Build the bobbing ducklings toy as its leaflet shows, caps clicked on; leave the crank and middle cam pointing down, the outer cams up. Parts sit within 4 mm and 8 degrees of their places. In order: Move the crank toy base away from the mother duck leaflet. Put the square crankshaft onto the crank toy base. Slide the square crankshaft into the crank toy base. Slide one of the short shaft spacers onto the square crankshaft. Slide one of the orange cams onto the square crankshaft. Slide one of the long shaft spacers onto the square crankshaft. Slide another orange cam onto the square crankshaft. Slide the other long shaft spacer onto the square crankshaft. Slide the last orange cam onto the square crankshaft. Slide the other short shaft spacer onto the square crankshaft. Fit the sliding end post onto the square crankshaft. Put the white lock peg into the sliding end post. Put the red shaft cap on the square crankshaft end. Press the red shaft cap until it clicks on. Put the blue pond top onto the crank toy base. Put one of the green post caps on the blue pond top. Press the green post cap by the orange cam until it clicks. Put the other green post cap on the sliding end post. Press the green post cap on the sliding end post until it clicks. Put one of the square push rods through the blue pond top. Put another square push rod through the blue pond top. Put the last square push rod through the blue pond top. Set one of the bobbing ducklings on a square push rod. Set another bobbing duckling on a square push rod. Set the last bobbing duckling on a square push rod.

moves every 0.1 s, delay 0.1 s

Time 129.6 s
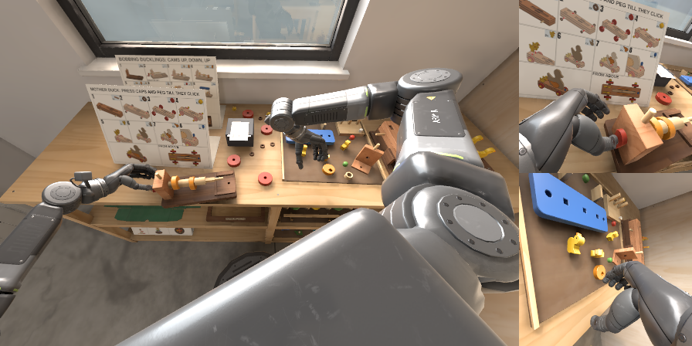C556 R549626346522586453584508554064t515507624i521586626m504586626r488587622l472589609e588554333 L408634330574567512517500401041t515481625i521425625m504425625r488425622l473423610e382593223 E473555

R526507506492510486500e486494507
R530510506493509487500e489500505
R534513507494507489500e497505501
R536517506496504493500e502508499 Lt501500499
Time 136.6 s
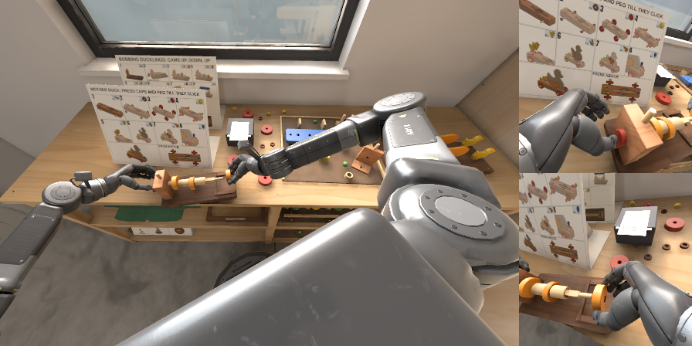C556 R476633334431568476491525596042t514516624i521575626m504572625r488567622l472570609e584568333 L408634330574566512517500401041t515481624i521425625m504425625r488425622l473423610e382593223 E473555

Rt501504500
hold
Rt501503500i499497500
hold
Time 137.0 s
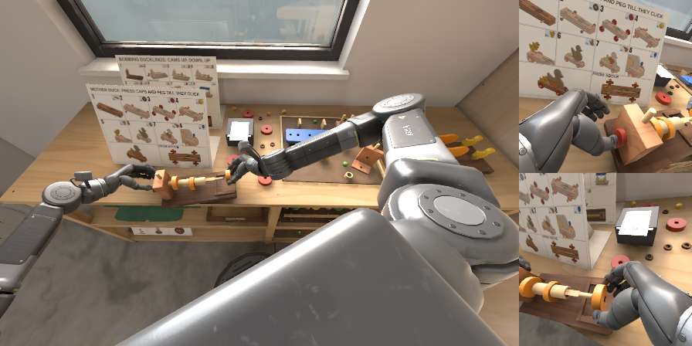C556 R476633334431568476491525596042t515516625i522575626m504572625r488567622l472570609e585568333 L408634330574566512517500401041t515481624i521425625m504425625r488425622l473423610e382593223 E473555

hold
R500499500m500501500
R500499501t500502499
hold
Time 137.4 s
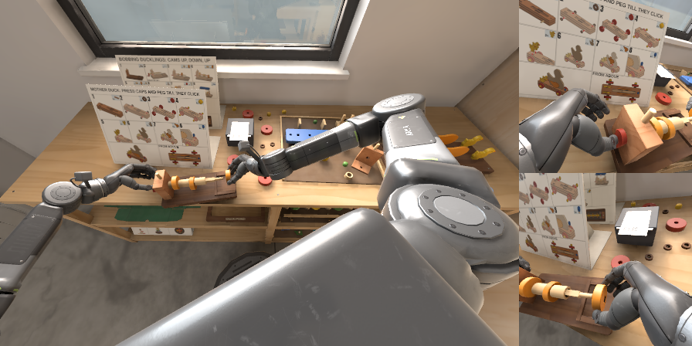C556 R476633334431568476491525596043t515516625i521575626m504572625r488567622l472570609e584568333 L408634330574566512517500401041t515481624i521425625m504425625r488425622l473423610e382593223 E473555

R501499500
Rt500504500
Rt500506500i500496499m500499500
Rt501507500i500495499
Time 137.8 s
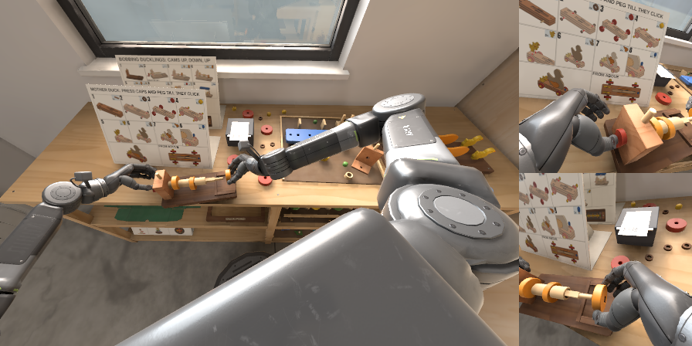C556 R476633335431568476491525596043t514516624i521575626m504572625r488567622l472570609e585568333 L408634330574566512517500401041t515481624i521425625m504425625r488425622l473423610e382593223 E473555

R499500499501501501500
R496500498t501505499
R492500497t500504500i500496500
R489499497502500500500t500503500
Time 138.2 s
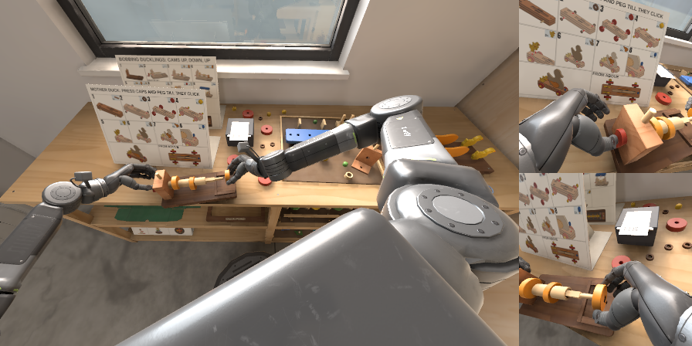C556 R475634334430568477492524597042t515517624i521575626m504572625r488567622l472570609e584569333 L408634330574566512517500401041t515481624i521425625m504425625r488425622l473423610e382593223 E473555

R486499497
R484499497i500497499e482502507
R485499497
R486498497m500501500
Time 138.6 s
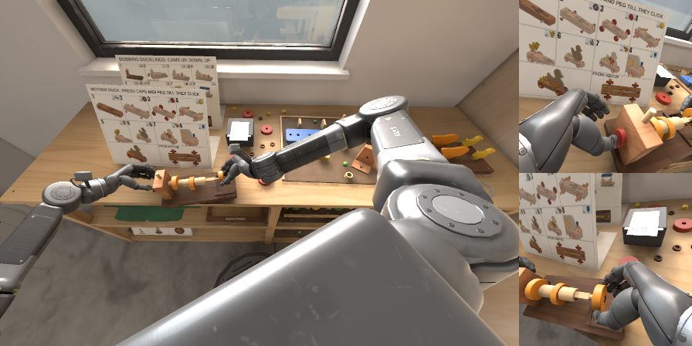C556 R469634333430568478492523597042t514516625i521575626m504572625r488567622l472570609e576570335 L408634330574566512517500401041t515481624i521425625m504425625r488425622l473423610e382593223 E473555

R487497497t501503500
R488497497
R488497497500500499500 Lt500501500
R488496497500500498500t501504499i500496500m500499500
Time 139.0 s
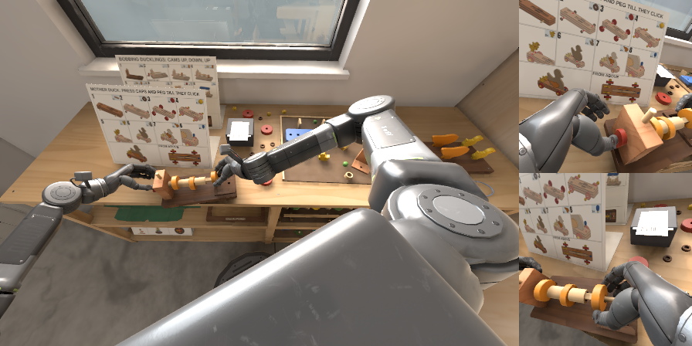C556 R463633332431569478492523597043t514516625i521575625m504573625r488567622l472570609e571572337 L408634330574566512517500401041t515481624i521425625m504425625r488425622l473423610e382593223 E473555

R488496497t501505499
R489497497500500499500
R492498498e488498503 Lt500499500
R495498498t500503500
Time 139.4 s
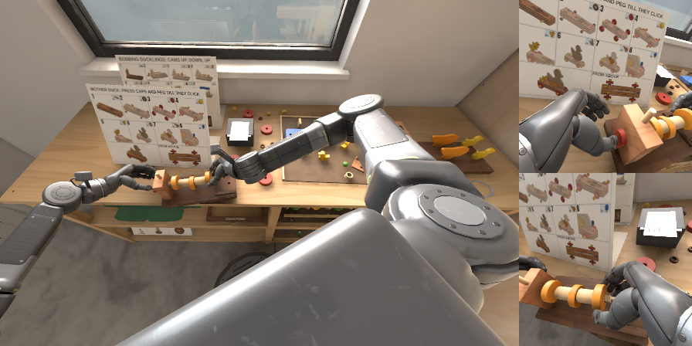C556 R458632331432570478492523597042t515517624i522576626m504572625r488567622l472570609e565571338 L409634330574566512517500401041t515481624i521425625m504425625r488425622l473423610e382593223 E473555

hold
R500499500t500502500i499496499
Rt501503500
Ri500497500
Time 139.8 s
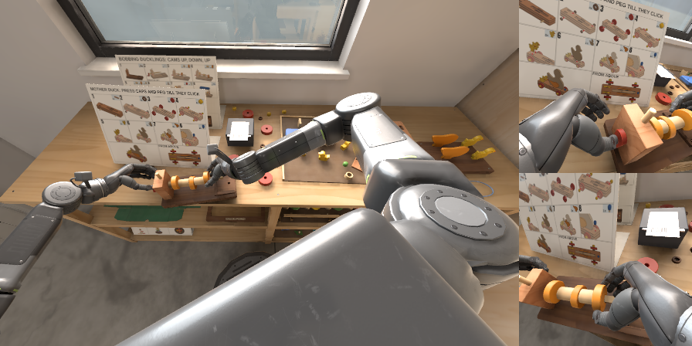C556 R458632332432570478492523597042t514516624i521575626m504572625r488567622l472570609e565571338 L409634330574566512517500401040t515481624i521425625m504425625r488425622l473423610e382593223 E473555

hold
R501498499t500502500i500499500
Rt499500500i500500499
R502498500t500499500i499501499m500501500r500501500l500501500
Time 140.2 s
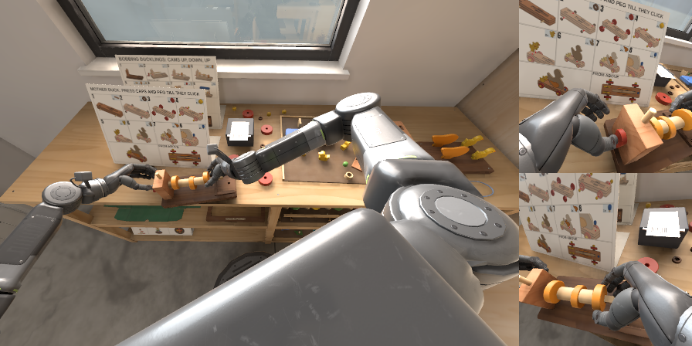C556 R458632331432570478492523597043t514516624i521576626m504572625r488567622l472570609e565571338 L409634330574566512517500401040t515481624i521425625m504425625r488425622l473423610e382593223 E473555

R502498500t500498500i500501500m500502500r500502500l500502500
R502498500t500497500i500502500m500503500r500503500l500503500
R502498500t500496500i500503500m500505500r500505500l500505500
R504496500t501493500i500508500m500511500r500513500l501512500
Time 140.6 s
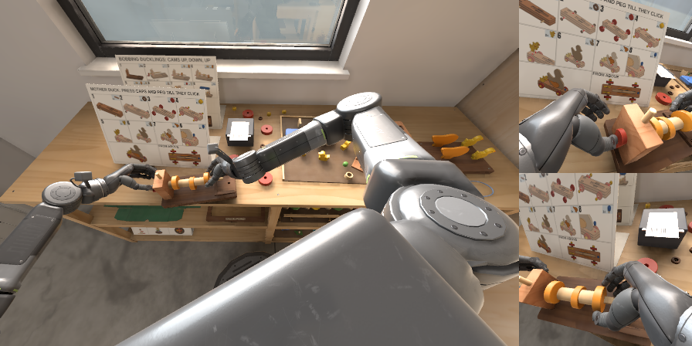C556 R458632332432570478492523597048t514513624i521578625m504575625r488570622l472573609e565571338 L409634330574566512517500401040t515481624i521425625m504425625r488425622l473423610e382593223 E473555

R507492501t501496500r500513500l500514500
R512490502500501498500t501506500i500497500m500498500r500503500l500503500
R517488503500501494500t501513499i500492500m500492500
R524489503501501490500t500507500i500496500m500495500e509478502
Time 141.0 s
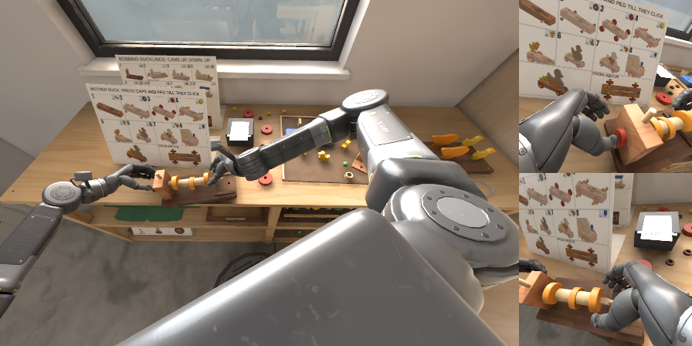C556 R462629332433571478493523597053t515512625i521581625m504580625r488580622l472582609e568569338 L409634330574566512517500401040t515481624i521425625m504425625r488425622l473423610e382593223 E473555

R529492503502501486500t500503500i500499500e508474503
R536496503502501482500t500499500i500499500m500501500
R541499503502501481500t500499500
R548500503502501480500m500499500
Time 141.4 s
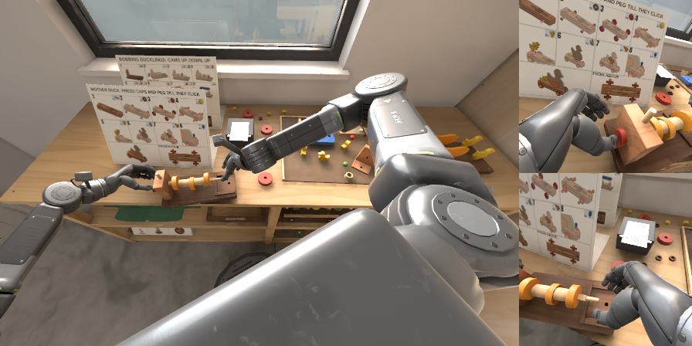C556 R477627334452586482501521598044t515518624i521577625m504577625r488577622l472579609e573558339 L409635330574566512517500401040t515481624i521425625m504425625r488425622l473423610e382593223 E473555

R552501503502501481500e520484494
R555501503502501481500e525483493
R557502503502501482500e527486490
R557503504502501483500
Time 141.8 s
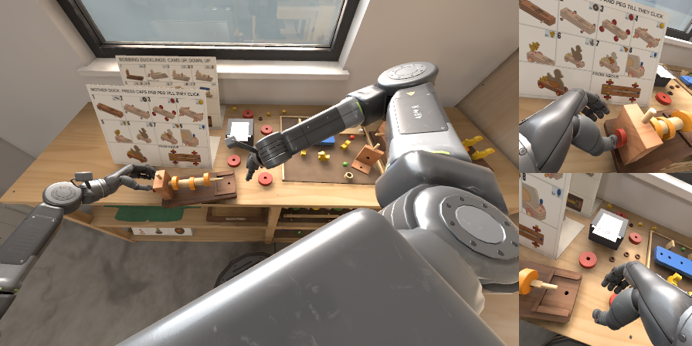C556 R500628336475596485507517598044t515517624i521576625m504576625r488577622l472579609e582552336 L408635330574566512517500401040t515481624i521425625m504425625r488425622l473423610e382593223 E473555

R557502504502501484500
R556503503501501485500
R557503503501501485500
R556504503502501484500e530498480
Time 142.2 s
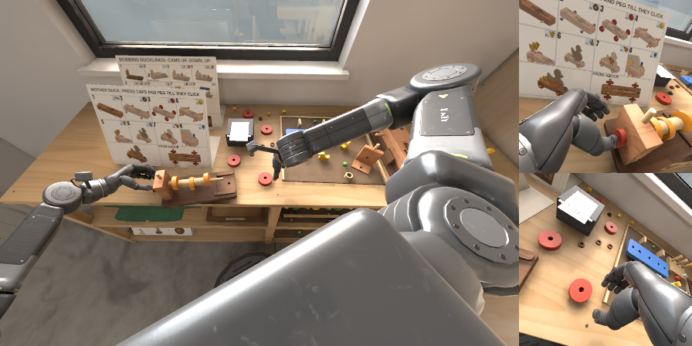C556 R524630338496599487512513598044t515517624i521576625m504576625r488577622l472579609e596551328 L408635330574566512517500401040t515481624i521425625m504425625r488425622l473423610e382593223 E473555

R555504504502501484500e529502478
R555504503502501484500 Lt501501500
R556504503502501485500
R556504503502501484500
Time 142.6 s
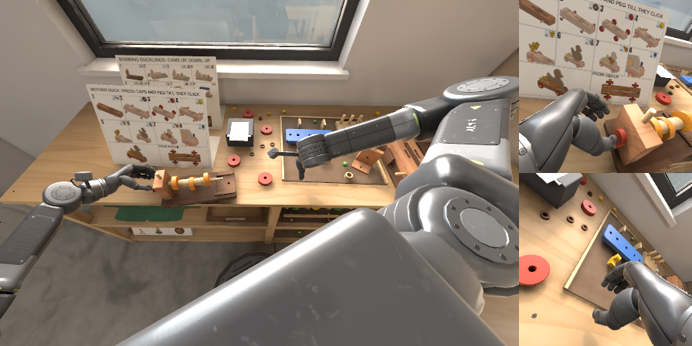C556 R544631339515598489515508598044t515517624i521576625m504576625r488577622l472579609e605552321 L408634330574566512517500401040t514481624i521425625m504425625r488425622l473423610e382593223 E473555

R556505503502502483500
R555506503502502483500
R554506503502501482500
R551506504502501481500 Lt502500500
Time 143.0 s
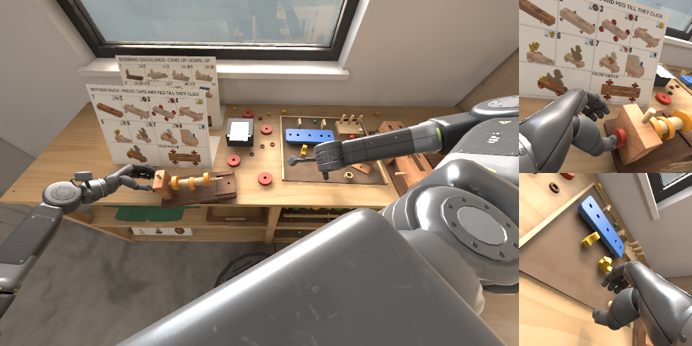C556 R571634341540591492519501598044t515517624i521576625m504576625r488577622l472579609e616553308 L408634330574566512517500401041t514481624i521425625m504425625r488425622l473423610e382593223 E473555

R546506503502502480500
R540506503502502480500
R532506502502501481500
R522505501502501485500
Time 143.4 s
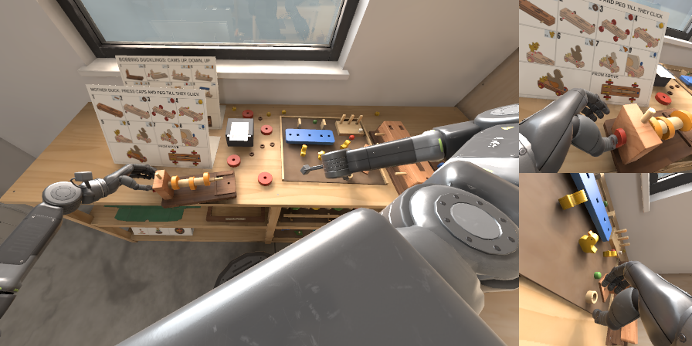C556 R587636343560579492520494598044t515517624i521576625m504576625r488577622l472579609e617554307 L408634330574567512517500401040t514481624i521425625m504425625r488425622l473423610e382593223 E473555

R513503501502500489500e495507506
R507501500501500494500 Lt503501501
hold
hold
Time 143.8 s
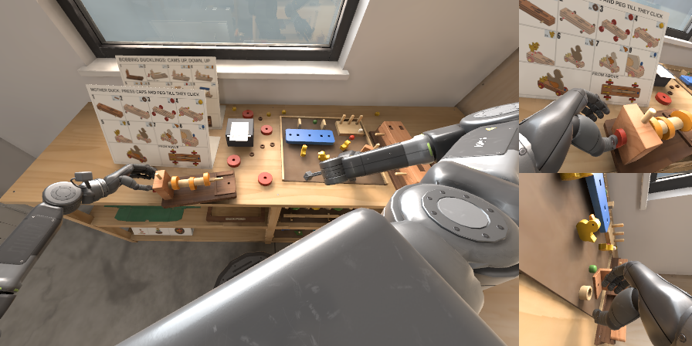C556 R593637343570571493519490598044t515517624i521576625m504576625r488577622l472579609e615556309 L408634330574567512517500401041t515481625i521425625m504425625r488425622l473423610e382593223 E473555

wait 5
Lt503501499
hold
hold
hold
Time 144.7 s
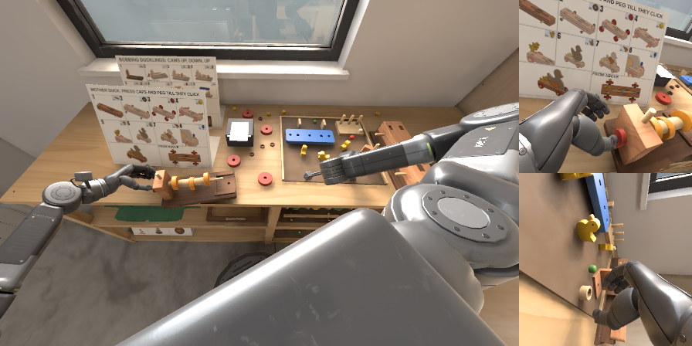C556 R593637343570571494519490598044t515517624i521576625m504576625r488577622l472579609e615556309 L408635330574567512517500401041t515481624i521425625m504425625r488425622l473423610e382593223 E473555

R499506501
R499512502500500499500 Lt502500501
R499516502
R499516501t500503500i500497500m500497500r500497500l500497500
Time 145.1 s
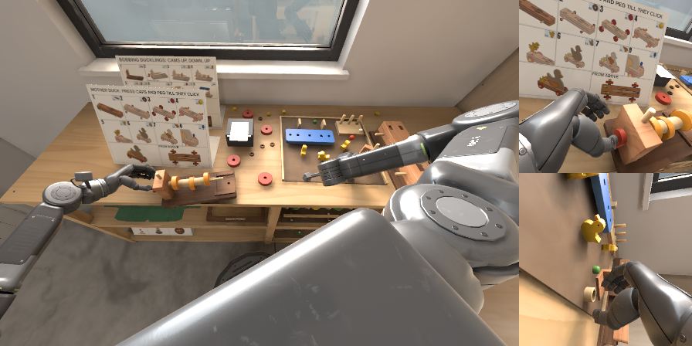C556 R592641344571570494519490598044t515517624i521576625m504576625r488577622l472579609e613558312 L408634330574566512517500401041t515481624i521425625m504425625r488425622l473423610e382593223 E473555

R499511500t500508500i500491500m500492500r500491500l500492500
R499506500t500502500i500497500m500498500r500494500l500494500
Rt500506499i500497499m500499500r500494500l500494500
Rt500501500i500497500m500498500l500498500 Lt503499500
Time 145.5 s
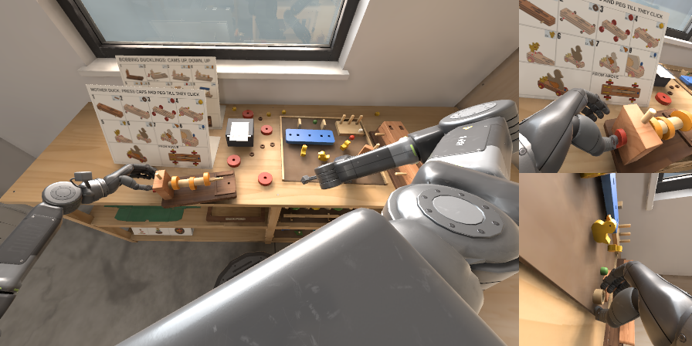C556 R592645344571570493519490598035t515522624i521571625m504572625r488570622l472572609e611560314 L408634330574566512517500401041t515481625i521425625m504425625r488425622l473423610e382593223 E473555

Rt500504500i500495500m500495500r500496500l500495500
hold
Rt500504500i500497500m500495500 Lt502499500
Rt500501500i500499500m500499500
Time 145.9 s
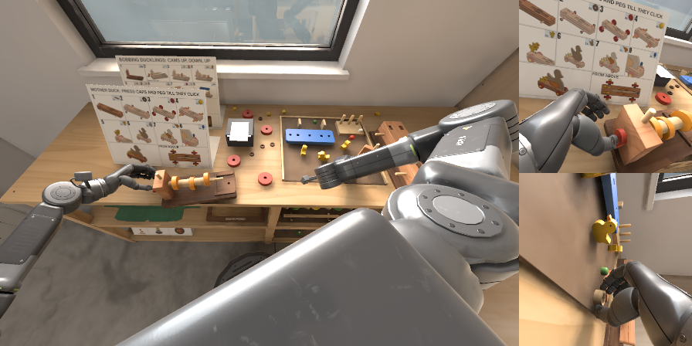C556 R592645344571570493519490598027t515525624i521566625m504568625r488566622l472568609e611560314 L408634330574566512516500401041t515481624i521425625m504425625r488425622l473423610e382593223 E473555

Rt500504499i500497499r500496500l500496500
Rt500508498i500495498m500500499
Rt501511497i500494498m500498499
R500498499t501509498
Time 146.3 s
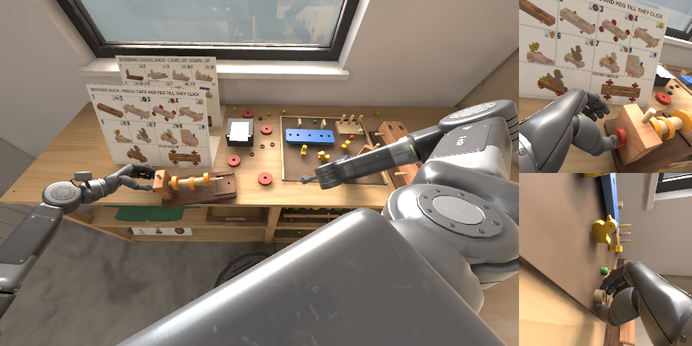C556 R592645344571570494519490598024t515527624i521566625m504566625r488563622l472564609e611560314 L408634330574566512516500401041t515481624i521425625m504425625r488425622l473423610e382593223 E473555

R501496499i499493499r500499500
R499491500500500502500
R497486500500500504500i499492498m500499500r500499500l500499500
R492482499499499507500t502508498i500491498r500499500
